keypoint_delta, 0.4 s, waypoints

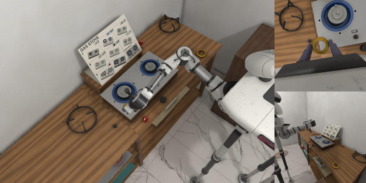R -130 1256 680, -38 86 34, 66 0 75, 56. Base. Camera 2263, -5 85 53, 100 6 0

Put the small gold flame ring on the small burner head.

R548445630507500508494499493 B500500500
